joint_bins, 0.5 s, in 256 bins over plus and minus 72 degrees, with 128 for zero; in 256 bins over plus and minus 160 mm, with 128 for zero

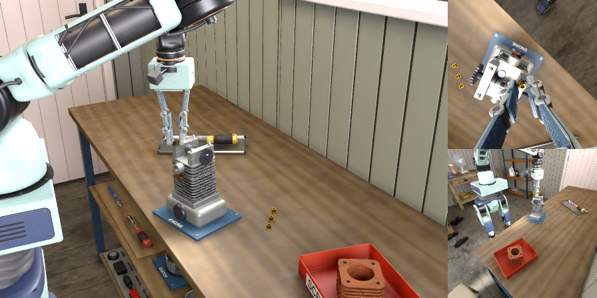R joints 23 65 82 115 -70 73 -156, 394 242 226, 0 1 -100, -89 46 1, 17. Torso joints 454. Base. Camera 97 -823 680, 33 85 -41, 93 -38 -3

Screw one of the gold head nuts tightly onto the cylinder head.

128 128 128 128 128 128 127 0 128 128 128 128
